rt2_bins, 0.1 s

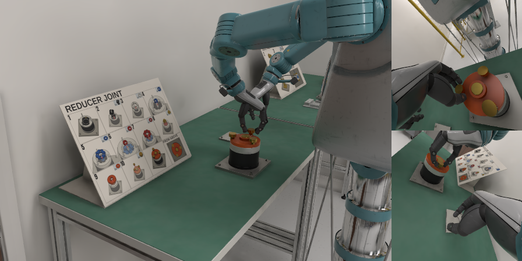R 528 -146 104, 0 0 -100, 25 97 0, 10, tips 16 29 124, 15 65 126, 7 43 74. L 420 22 121, 0 1 -100, 71 71 1, 25, tips 15 -27 124, 24 -67 125, 6 -67 125. Base. Camera -364 1022 589, 68 -64 -36, -68 -73 3

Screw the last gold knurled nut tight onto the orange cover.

0 128 128 128 128 128 128 227 128 128 128 128 128 128 128 128 128 127 128 128 128 128 169 189 128 128 128 128 128 128 128 128 128 128 128 128
